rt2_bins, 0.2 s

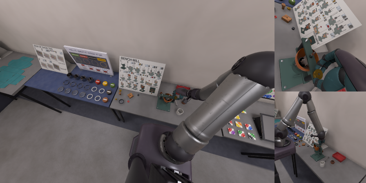R 454 -58 1011, 0 0 -100, 70 72 0, 18, tips 15 30 124, 24 63 125, 6 62 125, -10 42 56, -22 41 51. Base. Camera 8 171 1715, 50 14 -85, 26 -97 0

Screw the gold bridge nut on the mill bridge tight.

0 128 128 128 128 128 100 248 128 128 128 128 128 128 128 128 128 128 128 128 128 128 128 128 128 128
